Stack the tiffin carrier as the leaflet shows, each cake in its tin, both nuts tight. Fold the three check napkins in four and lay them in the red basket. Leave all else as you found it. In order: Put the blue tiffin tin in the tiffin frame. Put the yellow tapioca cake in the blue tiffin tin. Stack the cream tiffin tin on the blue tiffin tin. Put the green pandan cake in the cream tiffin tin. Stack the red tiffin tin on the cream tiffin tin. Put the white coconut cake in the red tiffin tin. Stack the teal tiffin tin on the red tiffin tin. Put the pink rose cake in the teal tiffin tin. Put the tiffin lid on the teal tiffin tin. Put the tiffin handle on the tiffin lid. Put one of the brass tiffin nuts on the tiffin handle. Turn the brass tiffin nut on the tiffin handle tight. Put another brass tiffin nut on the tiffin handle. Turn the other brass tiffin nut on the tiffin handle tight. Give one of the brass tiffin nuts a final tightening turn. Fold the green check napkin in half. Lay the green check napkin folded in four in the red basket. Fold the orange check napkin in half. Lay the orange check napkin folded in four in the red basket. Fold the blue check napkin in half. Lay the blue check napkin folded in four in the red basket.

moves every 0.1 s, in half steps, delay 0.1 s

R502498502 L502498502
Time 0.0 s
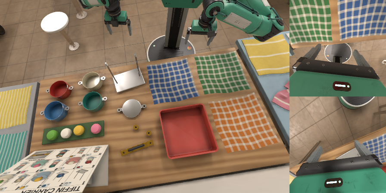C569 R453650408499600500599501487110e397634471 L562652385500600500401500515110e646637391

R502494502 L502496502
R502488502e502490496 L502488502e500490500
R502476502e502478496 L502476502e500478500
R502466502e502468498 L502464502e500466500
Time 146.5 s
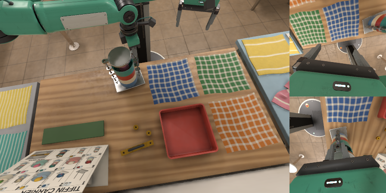C569 R477632357500600500531500405023e391557329 L541607366500600500403500523110e628570395

hold
R498498502
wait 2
R498500502
hold
R500500502498498500500
R500502502
R500504502
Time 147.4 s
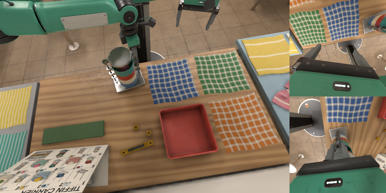C569 R477632357500600500532500405023e392558329 L541607366500600500403500523110e628570395

R500504502
R498504502
R498506502
R498508502
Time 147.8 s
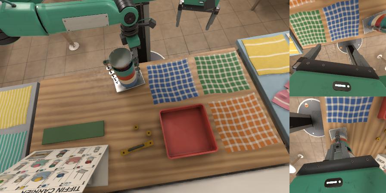C569 R477634357500600500532500405023e392559329 L541607366500600500403500523110e628570395

R498508502
R498508502
R498508502
R498510502
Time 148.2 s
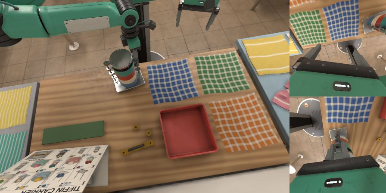C569 R477636357500600500532500405023e392560329 L541607366500600500403500523110e628570395

R498510502
R498510502
R498510502
R498510502
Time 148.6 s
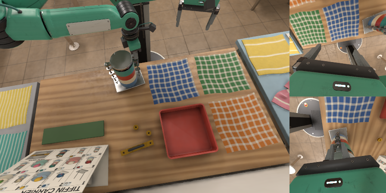C569 R477638357500600500532500405023e392562329 L541607366500600500403500523110e628570395

R498510502
R498508502e504502500
R498508502e504502500
R498506502e504504500
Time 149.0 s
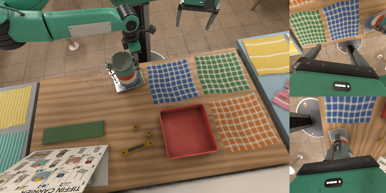C569 R477641357500600500532500405023e393563329 L541607367500600500403500523110e628571395

R498504502e504504500
R498506502e504504500
R498508502500498500500e502506500
R498506502e500504500
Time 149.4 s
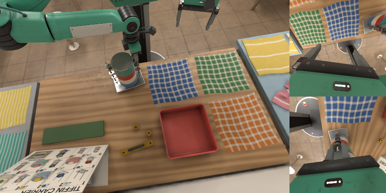C569 R477642357499600499532500405023e394563328 L541607367500600500403500523110e628570395

R498498502500500500500e498502500
hold
hold
hold
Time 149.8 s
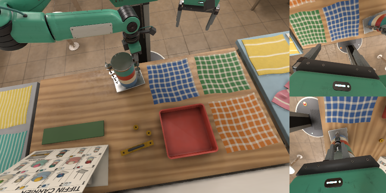C569 R477642357499600499532500405023e393563329 L541607366500600500403500523110e628570395

R498498502
hold
R498498502500500500515
R498498502500500500511
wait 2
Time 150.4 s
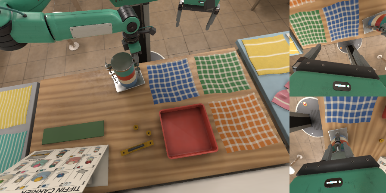C569 R477642357499600499532500405034e393563329 L541607367500600500403500523110e628570395

hold
hold
R498486502
R498468500
R498440498
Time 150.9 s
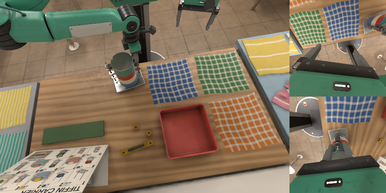C569 R477639357499600499532500405034e393562329 L541607366500600500403500523110e628570395

R500422490
R501436458
R503464424e478478508
R503488404
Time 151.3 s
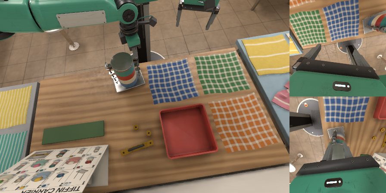C569 R478627346499600500532500405034e389555330 L541607367500600500403500523110e628570395

R503496398500500498500
R503500396
R503500396
R505498398
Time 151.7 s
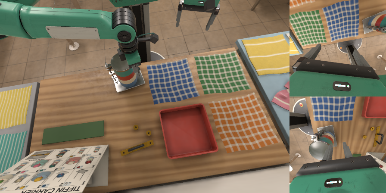C569 R479627327500600500532500405034e388556331 L541607366500600500403500523110e628570395

R507498398e520504494
R505500398e526506492
R505500398e528508492
R505500400e536510490
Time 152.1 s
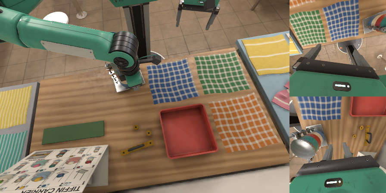C569 R480626305500600500532500405034e392557329 L541607366500600500403500523110e628570395

R505500400
R505498400
R505500398
R505502400
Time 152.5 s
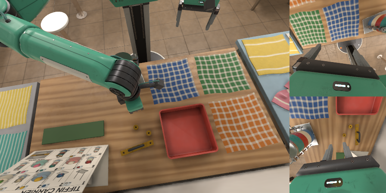C569 R481626284500600501532501405034e400560327 L541607366500600500403500523110e628570395

R505506398
R505510400498498500500
R505516404
R503520412
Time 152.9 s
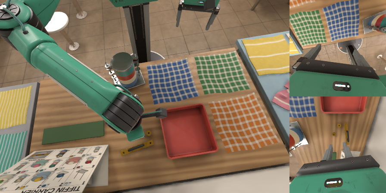C569 R483629263500600501533501406034e414564326 L541607366500600500403500523110e628570395

R501520424
R501516448
R500510470
R498506490
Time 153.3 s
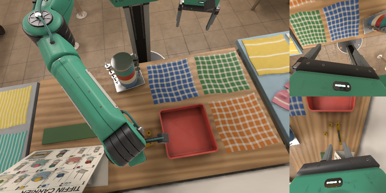C569 R483633250501600501533501406034e429569326 L542607366500600500403500523110e628570395

hold
R498498502
hold
hold
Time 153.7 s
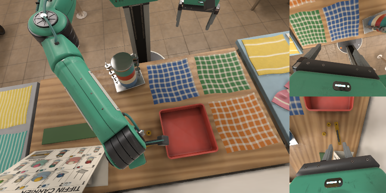C569 R483633250500600500533500406034e430569326 L541607367500600500403500523110e628570395

hold
hold
R496496506
hold
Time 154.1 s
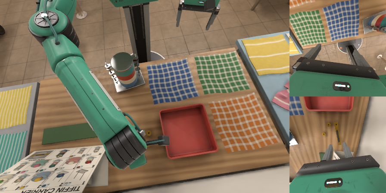C569 R483633250500600500533500406034e430569326 L542607367500600500403500523110e628570395

hold
hold
R498502504 L498502502
R496510504e512516502 L498512502e500516498
R496524504e512530502 L498524502e500530498
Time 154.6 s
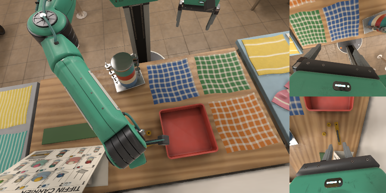C569 R483634250500600500533500406034e429570326 L542608367500600500403500523110e628571395

R496538504e512544502 L498538502e500542496
R498548504e512552502 L496548502e500548498
R498552504e512554502 L496552502e500548498
R498548502e512552502 L498548502e500548500
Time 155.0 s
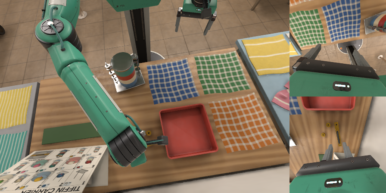C569 R483642250500600500533500406034e430579326 L541616367500600500403500523110e628580395

R496544502e512550502 L498544502e500548500
R496536504e510544502 L498538502e500544498
R498540504e512546502 L498540502e498544498
R498540504e512550502 L498542502e500546498
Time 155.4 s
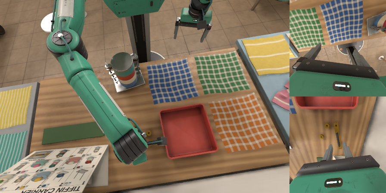C569 R483653250500600500533500406034e430588326 L542627367500600500403500523110e628590395

R498546504e512554502 L498544502e498548498
R496538504e510546502 L498538502e498544496
R496540504e512546502 L496540502e500542496
R496538502e512546502 L496540502e500542498
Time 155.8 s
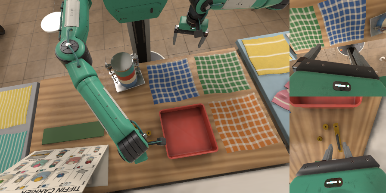C569 R483662250500600500533500406034e430597326 L541636367500600500403500523110e628599395

R498536502e512544502 L498536502e500540498
R498526504e510538502 L498526502e500538496
R498512504e510526500 L498512502
hold
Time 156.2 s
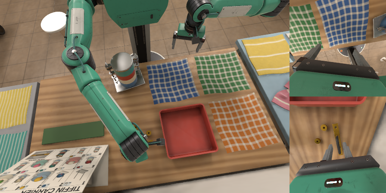C569 R483668250500600500533500406034e430604326 L542642367500600500403500523110e628606395

hold
hold
hold
R498506504500500500497
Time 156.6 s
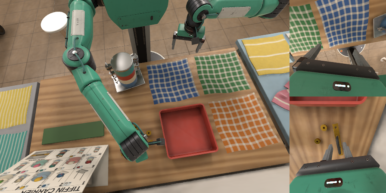C569 R483667250500600500533500406034e430604326 L541642367500600500403500523110e628605395

R498514504
R496526506500500500493
R496534506
R496540506
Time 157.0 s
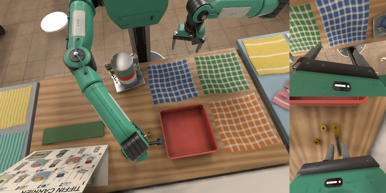C569 R483673250500600500533500406024e430606326 L541642367500600500403500523110e628605395

R498542506
R498540504
R498534504
R498524504
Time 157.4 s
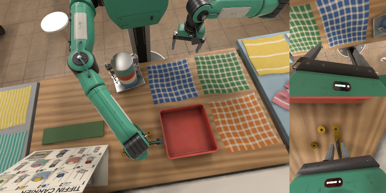C569 R483680251500600501533500406024e431611327 L541642367500600500403500523110e628605395

R498514502
hold
hold
R496498504
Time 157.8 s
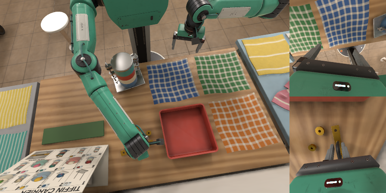C569 R483683251500600500533500406024e432612327 L541642367500600500403500523110e628605395

hold
hold
R498498504500500500476
hold
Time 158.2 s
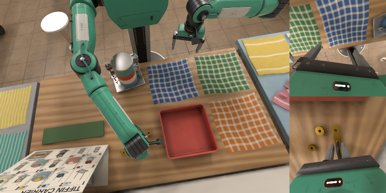C569 R483683251500600500533500406024e432612327 L541642367500600500403500523110e628605395

hold
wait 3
R496494502 L498496502
R498484502e510490502 L498486502e498488500
R498468502e508478502 L498470502e500476496
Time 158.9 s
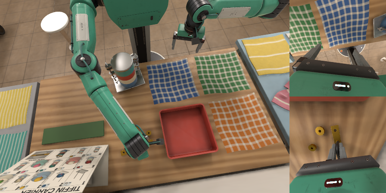C569 R483683251500600501533501406012e432611327 L542641367500600500403500523110e628604395

R498460504e506474502 L498464502e498474496
R496464504e508474504 L496466502e498476498
R496464504e510470504 L496466502e498470500
R498456502e512464504 L498458502e498460500
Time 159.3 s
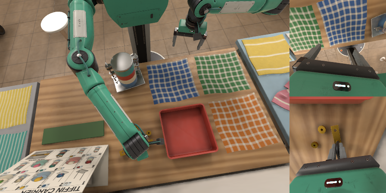C569 R483675251500600501533500406012e431605327 L541634367500600500403500523110e628598394

R498454504e510462502 L498456502e500458500
R498458504e510468502 L498460502e498464500
R498470504e510478504 L498472502e498476500
R498468504e512474504 L498470502e498474500
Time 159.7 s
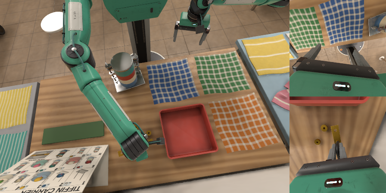C569 R483667251500600500533500406012e431597327 L542626367500600500403500523110e628591394

R498458504e510464504 L498456502e498460500
R496452502e512460502 L496452502e498456498
R496462504e512466504 L496462504e498466500
R498458504e512464502 L496462502e498464500
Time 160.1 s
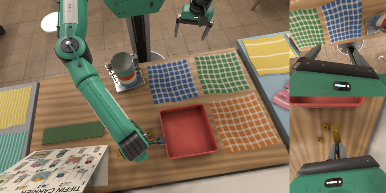C569 R483659251500600501533500406012e431589327 L541618367500600500403500523110e628582394

R498460504e510468502 L498462502e500464500
R496466502e512474504 L498468502e498472500
R496480504e514484504 L498480502e500478500
Re516494504
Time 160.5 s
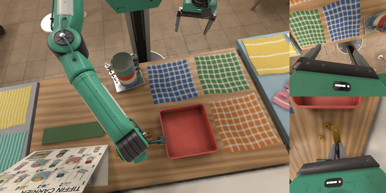C569 R483653250500600501533500406012e431582327 L541612367500600500403500523110e628576395

R498498504
hold
hold
hold
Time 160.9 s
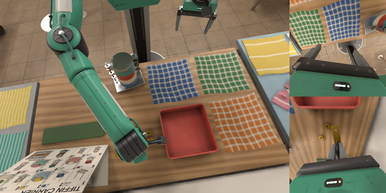C569 R483653251500600501533501406012e432582327 L542612366500600500403500523110e628575395

R494492512
R494486522
R493476540
R489468558
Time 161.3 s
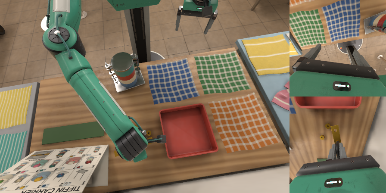C569 R483652253500600500533500406012e425580326 L542612366500600500403500523110e628575395

R487460574
R487456582
R489454586
R489454586
